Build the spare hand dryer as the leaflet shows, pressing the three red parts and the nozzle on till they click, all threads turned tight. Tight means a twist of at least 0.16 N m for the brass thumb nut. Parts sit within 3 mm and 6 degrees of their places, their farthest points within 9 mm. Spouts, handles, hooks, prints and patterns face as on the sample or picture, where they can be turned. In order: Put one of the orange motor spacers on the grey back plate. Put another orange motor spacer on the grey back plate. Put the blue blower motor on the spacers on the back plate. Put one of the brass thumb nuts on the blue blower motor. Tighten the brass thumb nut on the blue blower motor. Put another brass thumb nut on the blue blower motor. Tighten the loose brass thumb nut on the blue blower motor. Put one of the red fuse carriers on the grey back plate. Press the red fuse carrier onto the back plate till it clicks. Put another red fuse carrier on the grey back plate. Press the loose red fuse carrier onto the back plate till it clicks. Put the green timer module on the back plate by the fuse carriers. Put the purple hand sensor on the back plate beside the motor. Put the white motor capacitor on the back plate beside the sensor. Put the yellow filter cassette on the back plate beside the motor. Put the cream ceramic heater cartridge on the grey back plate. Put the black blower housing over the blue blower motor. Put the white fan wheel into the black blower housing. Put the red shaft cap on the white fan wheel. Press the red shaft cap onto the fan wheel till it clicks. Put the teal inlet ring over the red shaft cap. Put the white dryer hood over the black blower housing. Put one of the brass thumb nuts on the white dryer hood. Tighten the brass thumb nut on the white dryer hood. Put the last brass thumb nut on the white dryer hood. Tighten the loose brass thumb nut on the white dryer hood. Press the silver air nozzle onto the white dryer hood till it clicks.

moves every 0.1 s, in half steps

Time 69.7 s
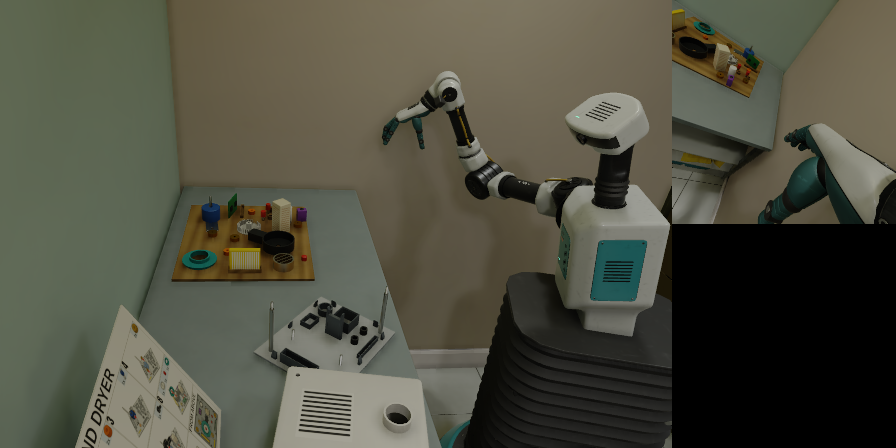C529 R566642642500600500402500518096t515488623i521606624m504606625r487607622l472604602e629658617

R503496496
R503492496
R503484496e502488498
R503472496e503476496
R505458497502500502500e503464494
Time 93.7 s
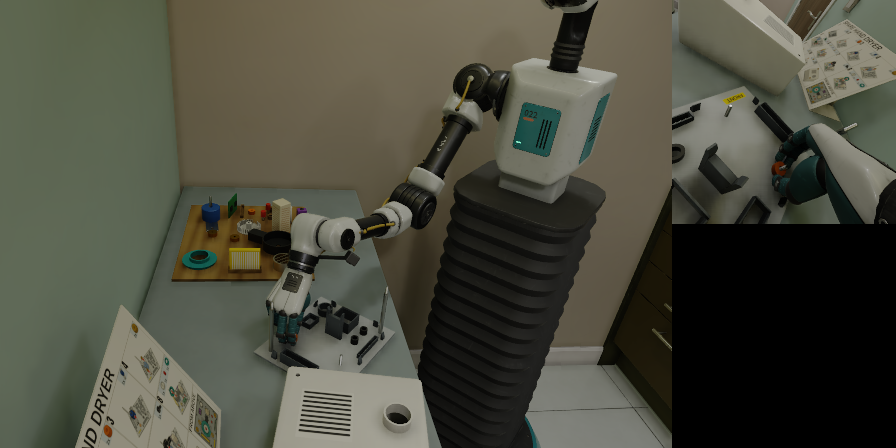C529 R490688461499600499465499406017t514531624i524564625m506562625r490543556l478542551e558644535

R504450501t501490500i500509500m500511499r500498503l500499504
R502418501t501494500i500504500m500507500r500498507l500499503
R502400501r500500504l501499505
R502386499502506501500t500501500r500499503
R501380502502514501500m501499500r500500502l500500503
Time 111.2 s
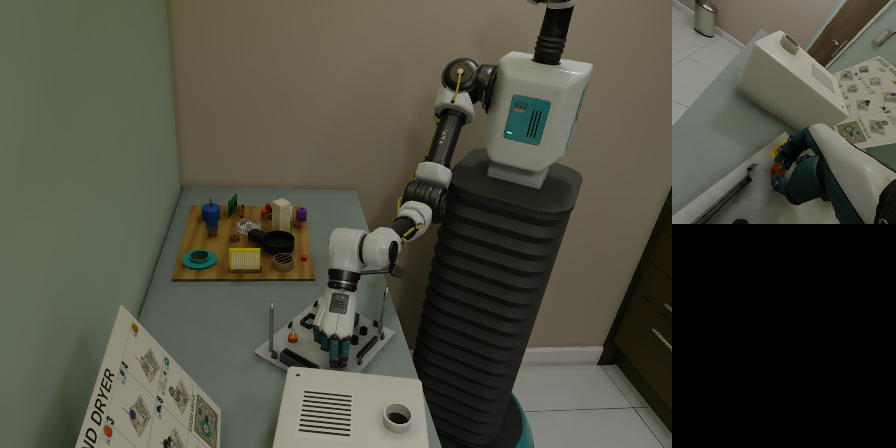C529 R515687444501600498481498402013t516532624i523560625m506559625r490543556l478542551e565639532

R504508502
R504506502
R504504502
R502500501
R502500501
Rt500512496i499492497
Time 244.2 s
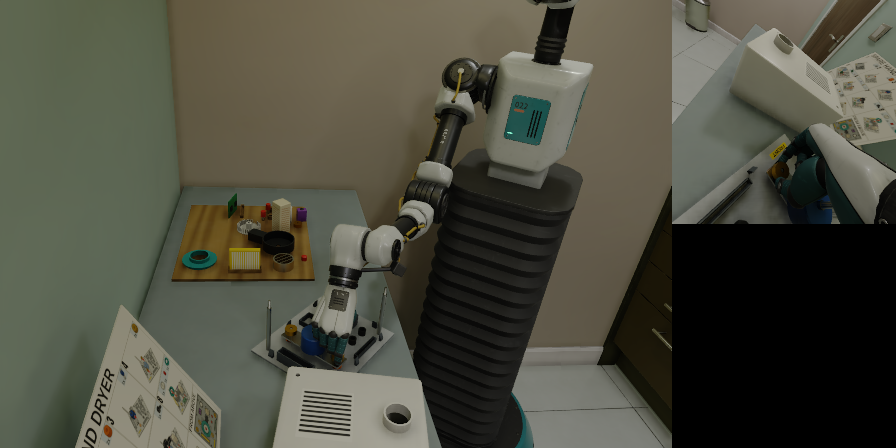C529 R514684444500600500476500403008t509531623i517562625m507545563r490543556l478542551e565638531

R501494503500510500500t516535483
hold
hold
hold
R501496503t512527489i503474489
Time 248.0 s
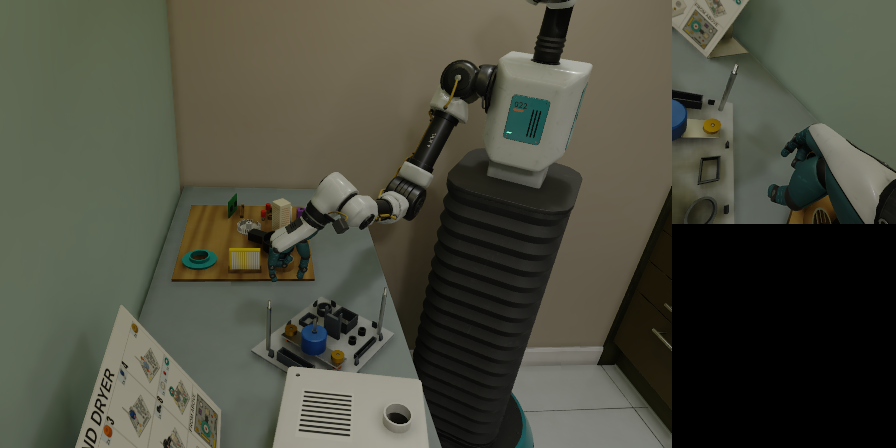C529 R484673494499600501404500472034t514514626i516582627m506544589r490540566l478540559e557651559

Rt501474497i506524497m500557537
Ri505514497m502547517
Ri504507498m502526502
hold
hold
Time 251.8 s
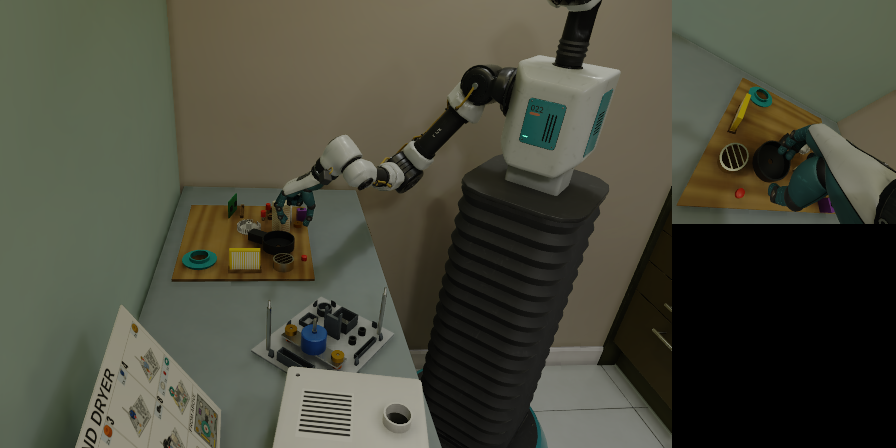C529 R485664548499600500403499524039t515521625i524575626m506575625r490540566l478540559e559646599

R467468607501544498500t501507499i500495499m500496499
R461468605500544500500t500502500i500497500m500496500
R454468601500542500500t501509498i500494499m500495499r500500499
R443466596500542500500t502522493i499487497m500488496r500500497l500500498
R434470590502540501500t500505499i500497499m500498499r500501500l500499500
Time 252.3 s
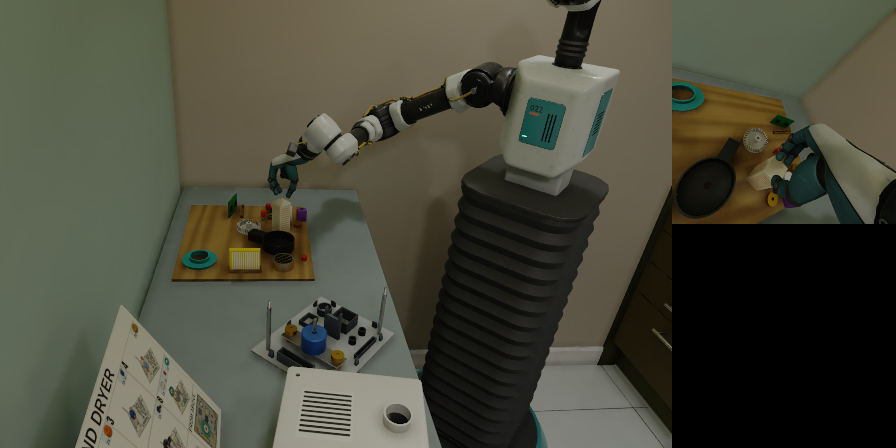C529 R474657574500600500418500558014t516534622i523563624m506564624r490540565l478540559e543616625

R430486582502536501500t499492502i500505501m500503501r500500501
R434508575500530500500m500506503
R452542553500524500500
R476570527499518502500
R497580503500510500500
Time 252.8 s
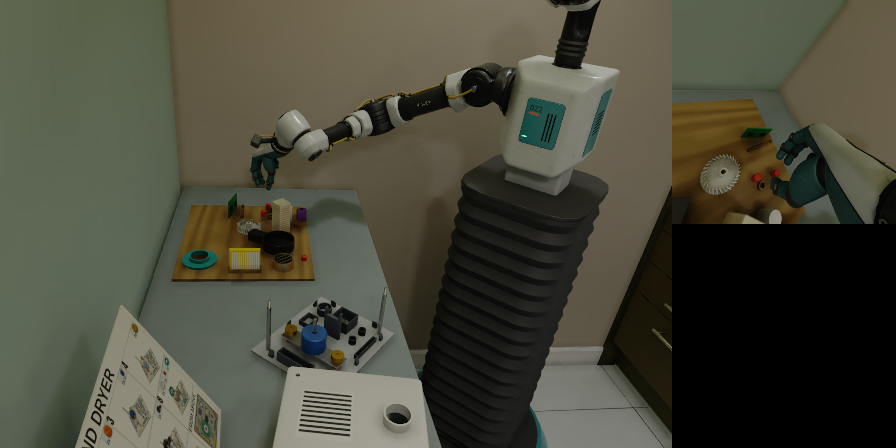C529 R460663590500600499435501576025t515527624i523567625m506567625r490540566l478539559e542618621

R502568499
R505554497
R504540499
R502522499
hold
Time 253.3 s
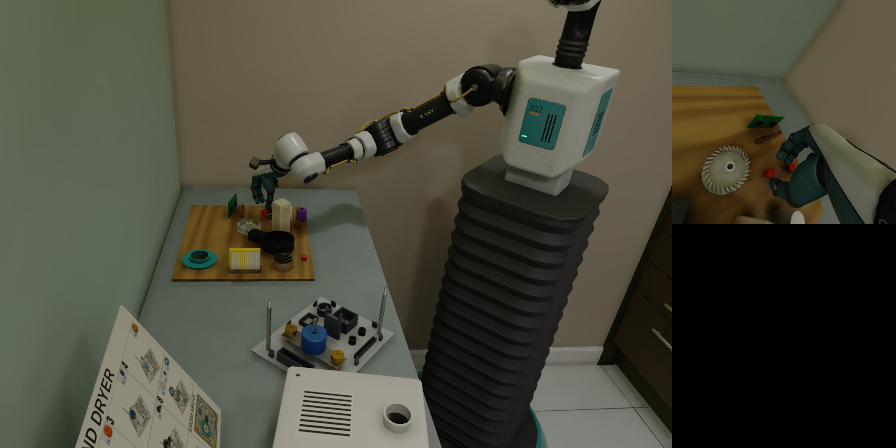C529 R460676590500600500436501577026t515527624i523568625m506567625r490540566l478539559e546629614

hold
hold
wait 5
R502508499
R502518499502500501500
R502526499
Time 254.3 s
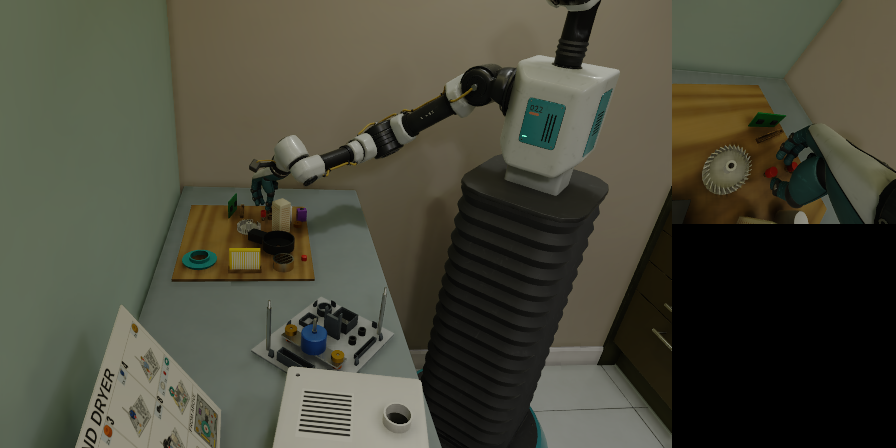C529 R460678590500600500436500577026t515527624i523568625m506567625r490540566l478539559e546630613

R502524499
R502520499
R502514499
R501508498
hold
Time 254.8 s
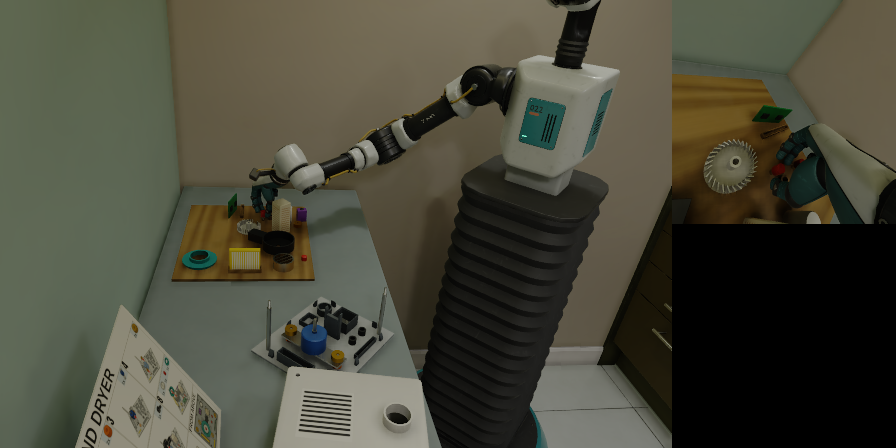C529 R460684590500600500436500577026t515527624i523568625m506567625r490540566l478539559e548633610

hold
hold
Rt500505500i500495500m500495500
hold
Rt500505500i500495500m500495500
Rt500504500i500495500m500495500
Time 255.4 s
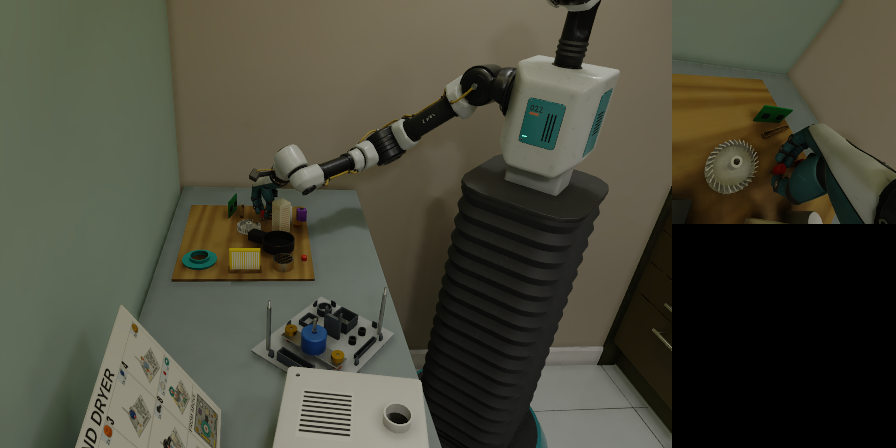C529 R460684590500600500436500577016t515531624i523563625m506563625r490540566l478539559e548633610

Rt500504500i500495500m500495500
Rt500504500i500495500m500495500
Rt500504500i500494500m500495500
Rt500501500i500499500m500499500
Rt500506498i500498498m500498498
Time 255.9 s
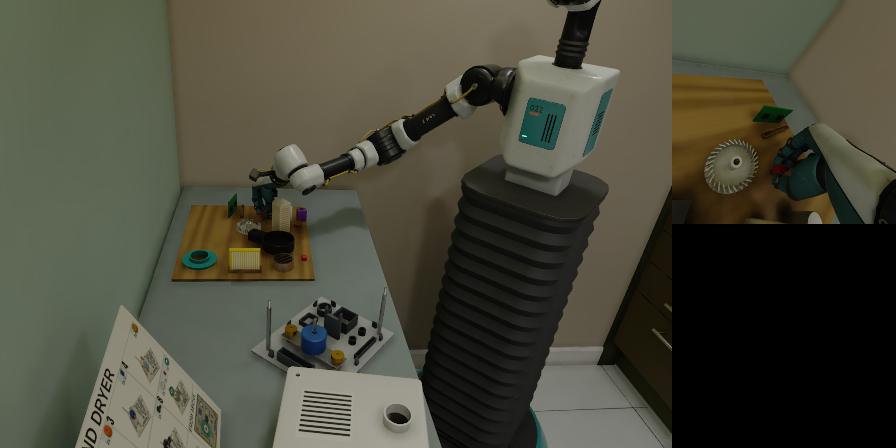C529 R460684590500600500436500577009t515533625i524557626m506557626r490540566l478539559e548633610

Rt501511496i499496498m500496497r500500498l501501498
Rt501514495i499494498m500494497r500500497l501501497
Rt501512496
Rr500500497l501500498
Ri498493498r500500497l501500498
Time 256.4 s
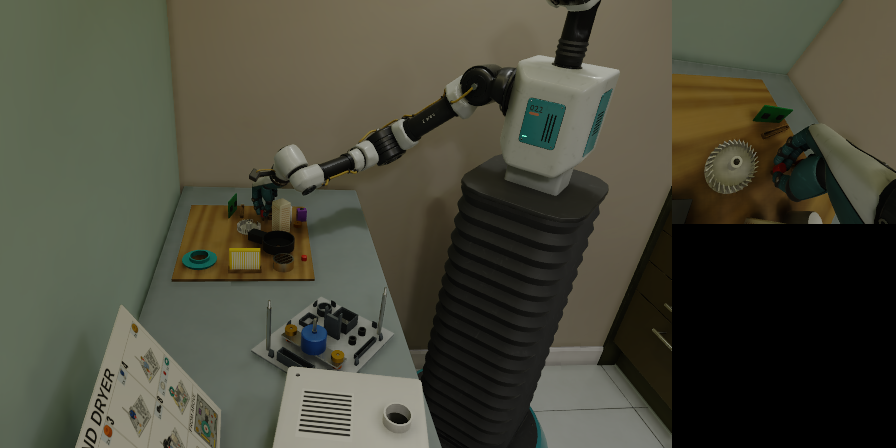C529 R460684590500600500436500577007t515536624i524558626m506558625r490540562l479540556e548633610

Rl500500498
Rr500500497l500500498
hold
R502498501r500501497l500501498
hold
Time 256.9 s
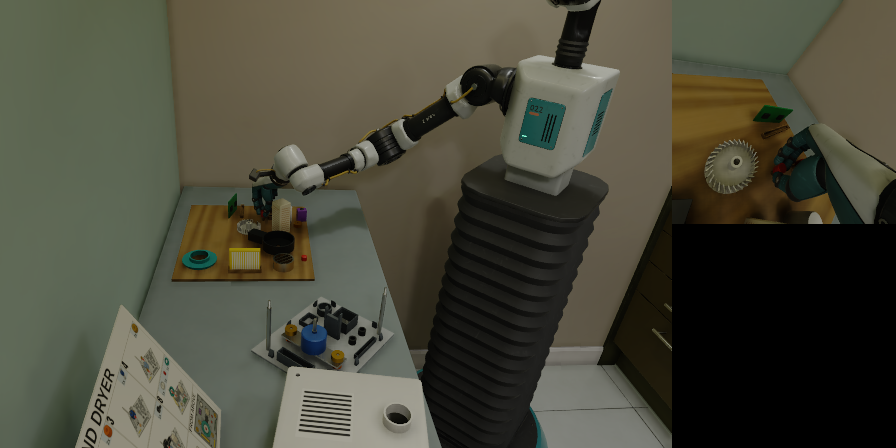C529 R460684590500600500436500577007t515536624i523558626m506557625r490540558l479540553e548633610

hold
Rr499501499l500501499
R502492499
R502472499
R502446499r500501499l500501499
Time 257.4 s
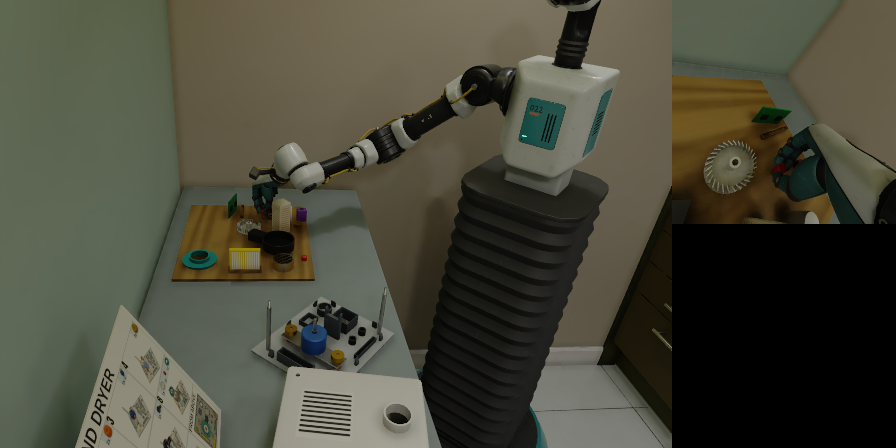C529 R460681590500600500436500577007t515536624i523558626m506557625r490541557l478541552e548633611

R502418501
R502402501
R502394499500494500500
R503396497500486500500
R515410477500478500500
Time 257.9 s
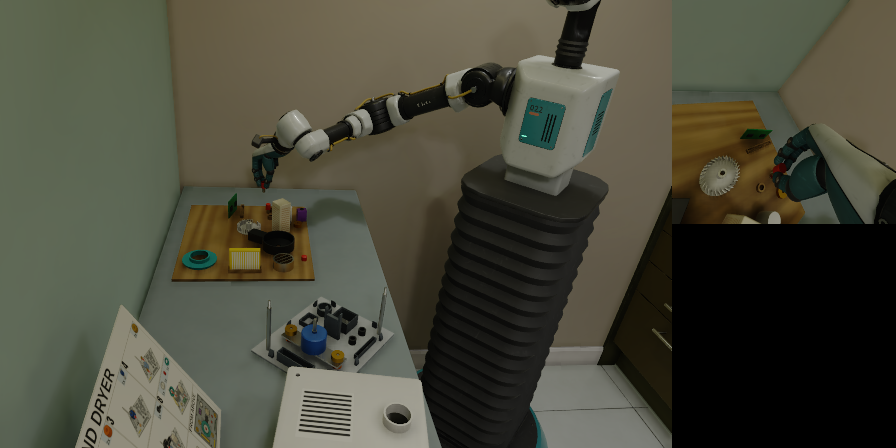C529 R460658590499600501432499573007t515536624i523558626m506557625r490542556l478542551e541615623

R532428444500470500500
R549460420500464500500
R551486412500460500500
R549506412500460500500
R551514404498454499500
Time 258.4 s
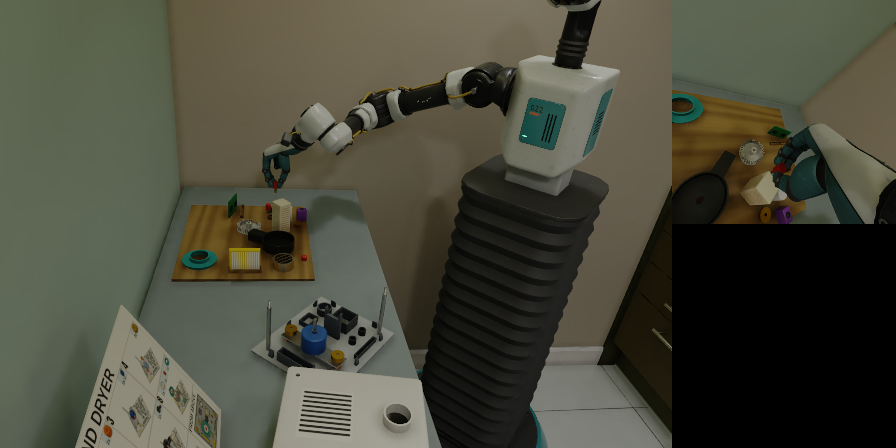C529 R471652571499600500412499548007t515536624i523558626m506557625r490542556l478542551e541611625

R555516399499448502500
R558514396499444502500
R559514398499444502500
R557514397499442502500
R556516401499440502500
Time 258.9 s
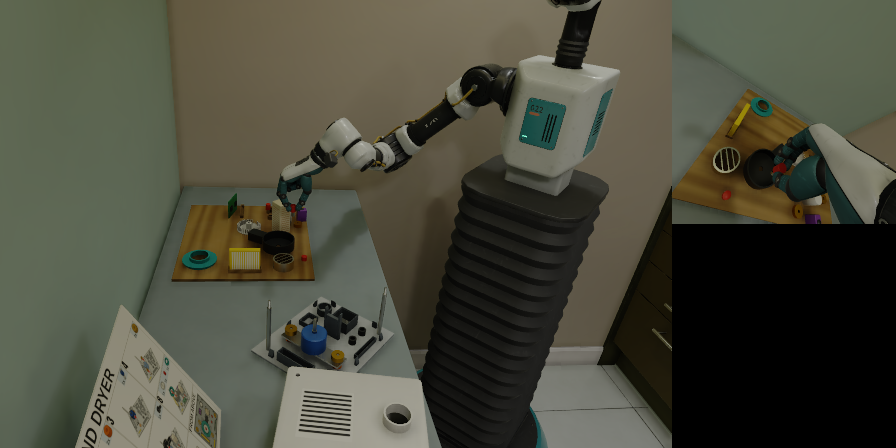C529 R485656545497600499400498501007t515536624i523558626m506557625r490542556l478542551e553638609

R553516405498442501500
R553514407498442501500
R553514405498442501500
R555514405499440502500
R556514403500442500500
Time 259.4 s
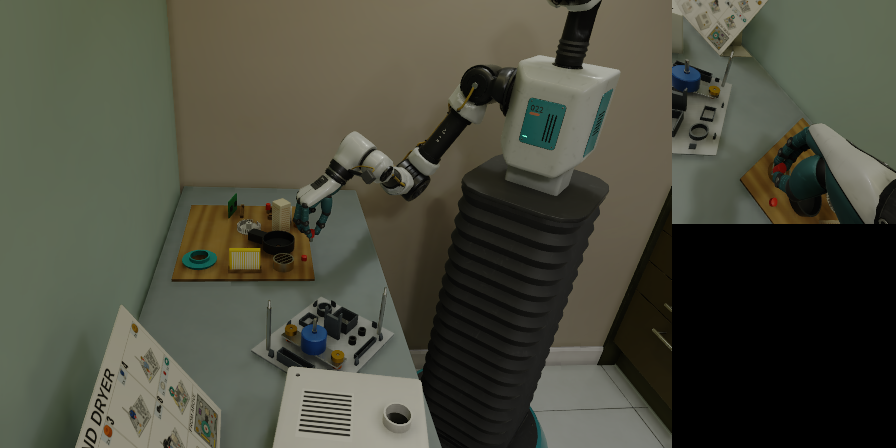C529 R498661522497600497412496453007t515536624i523558626m506557625r490542556l478542551e565651591

R556514403498442499500
R557514399498442499500
R557514397498442501500
R557514397498444501500
R559514398498446499500
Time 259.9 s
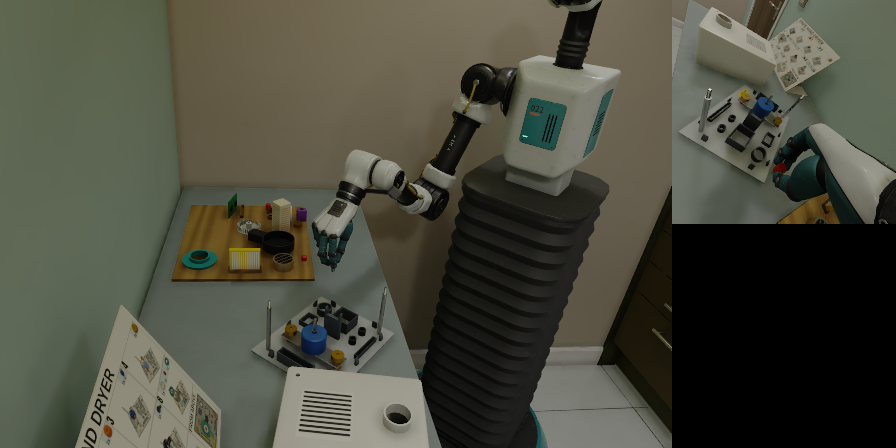C529 R512665497499600495445495417007t515536624i523558626m506557625r490542556l478542551e575655569

R560514396498450499500
R559514400498454499500
R554518407498462499500
R547522418498468499500
R536530437498476499500
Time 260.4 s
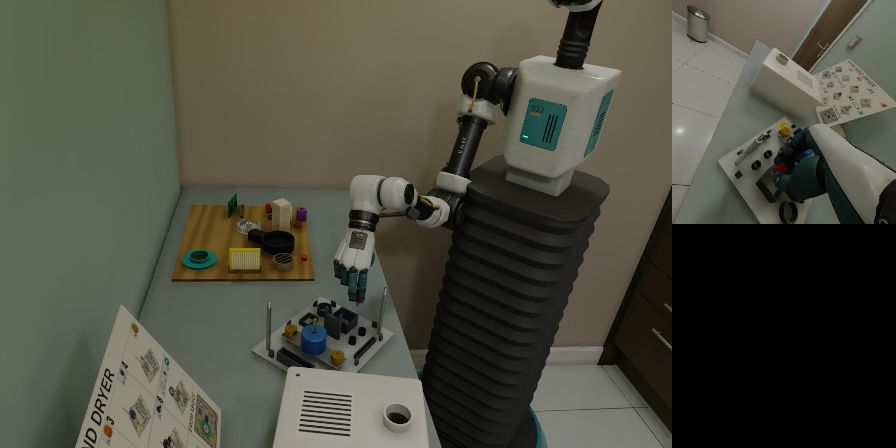C529 R525670474502600494476495403007t515536624i523558626m506557625r490542556l478542551e583652549

R527536455499484502500
R517540476499492502500
R509534490
R504520499
hold
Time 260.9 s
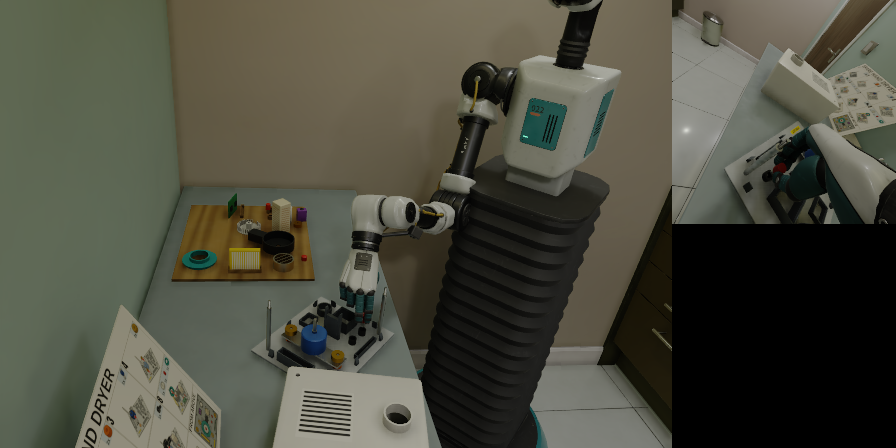C529 R527679469502600494482495402007t515536624i523558626m506557625r490542556l478542551e586651547

R502496501500500500500
Rt502510497i499493497r500501500
hold
hold
hold
hold
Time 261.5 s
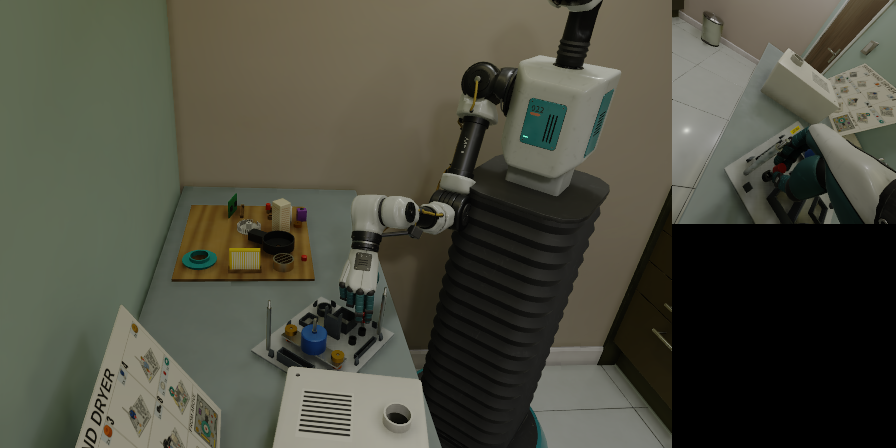C529 R527678469502600494482495402007t516535624i524557625m506557625r490543556l478542551e585651547

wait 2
R504500501502500501500
R504502501505500504500
R506506500507500506500
R504508499
R504510499
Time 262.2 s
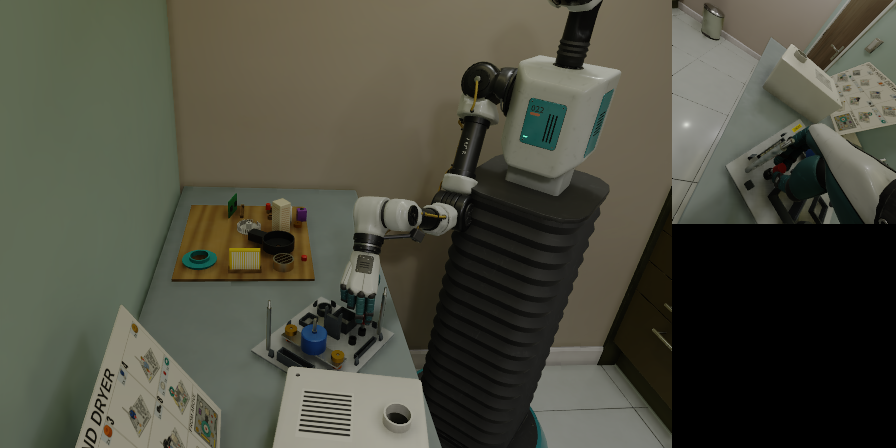C529 R528680469500600498482498402007t516535624i524557625m506557625r490543556l478542551e587651545

R502508501
R502508501
R502510501
R502510501
R504510501
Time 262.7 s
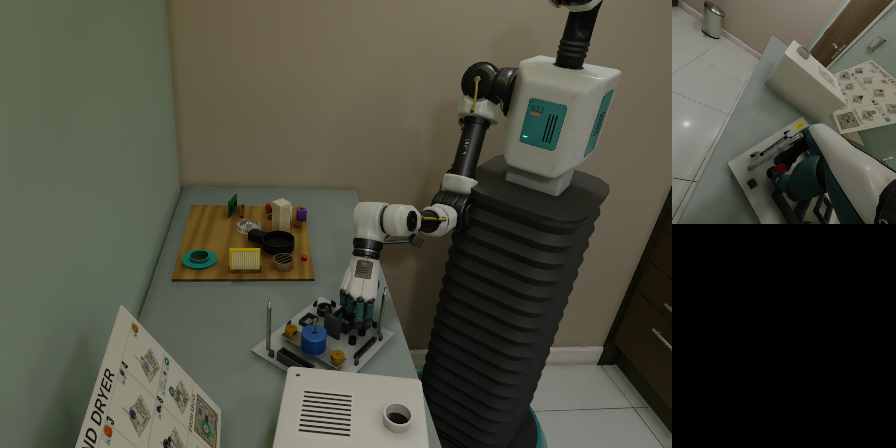C529 R527683469500600498482498402007t516535624i524557625m506557625r490543556l478542551e587651546

R504508499
R504508499
R502508501
R502508501t500511497m499496499
hold
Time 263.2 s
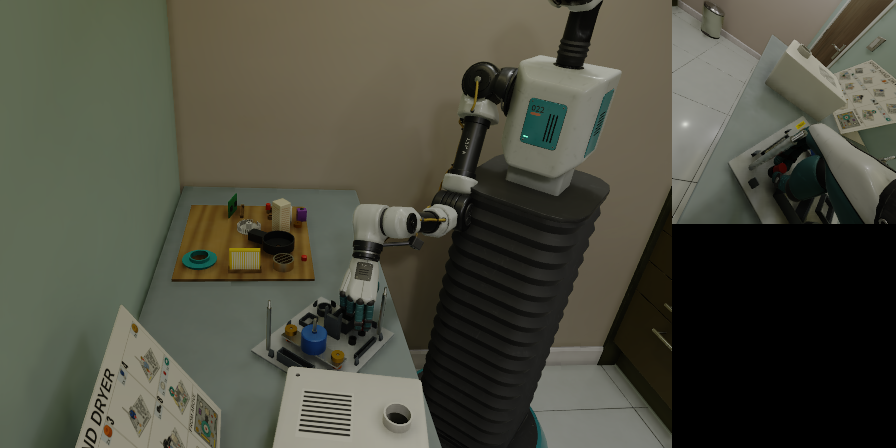C529 R527684469499600497482497402006t516535624i524557625m506557625r490543556l478542551e587651546

hold
Rt500506498i499497499m500498499
R504504501t500501500i500499500m501500500
R504498501t500498500i500502500m501502500
R502490499t501496500i500504500m500504500
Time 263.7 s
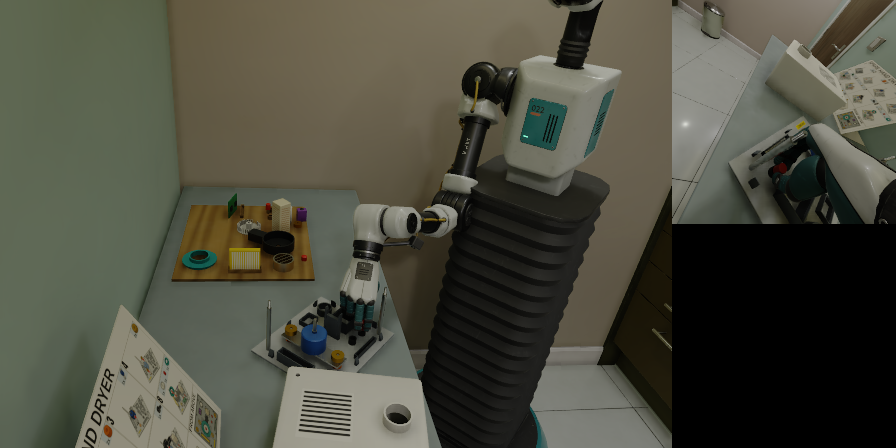C529 R527684469499600497482497402009t515534624i524558625m506558625r490543556l478542551e587651546

R503480497i500504500m500504500
R502472494
R502472494t500499500i500502500m500503500r500498504l500500502
R502476494t499499500r500499504l501498505
R503484497i500501500r500497504l501497505
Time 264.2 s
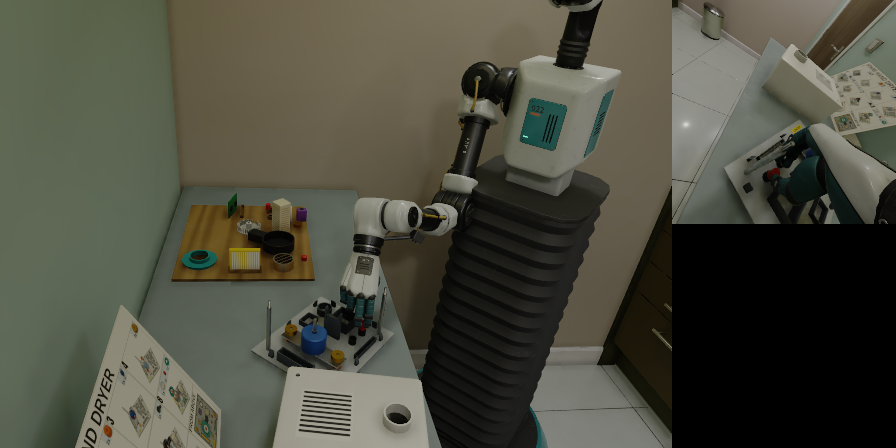C529 R527679468500600498482498402017t516531624i524562625m506563625r490541559l478542553e587650544

Ri500501500r500499505l501498505
Rr500499505l500500503
Rr500501503l500500502
R502496501r500500502l500500502
Rt500504500i500496500m500495500r500500502
